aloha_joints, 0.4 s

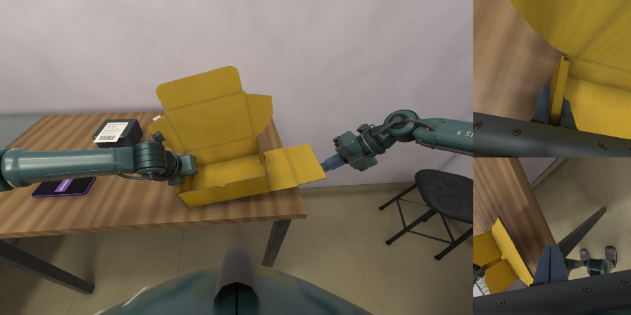R joints 95 62 -114 91 -52 51 -160, 498 -259 60, 13 58 -81, -13 -80 -59, 0. L joints 80 47 -101 114 -136 59 -90, 505 149 27, 54 -15 -83, 9 -97 23, 9. Torso joints 345. Base. Head 0 44. Camera 111 0 477, 72 0 -69, 0 -100 0
[1.389, 0.825, -1.759, 1.985, -2.371, 1.025, -1.567, 0.08, 1.660, 1.082, -1.988, 1.585, -0.912, 0.890, -2.798, 0.00, 0.345, 0.000, 0.000, 0.000, 0.000, 0.768]

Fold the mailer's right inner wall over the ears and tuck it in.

[1.400, 0.792, -1.769, 1.981, -2.381, 1.083, -1.565, 0.00, 1.701, 1.025, -2.020, 1.664, -0.929, 0.807, -2.696, 0.05, 0.344, 0.000, 0.000, 0.000, -0.001, 0.768]
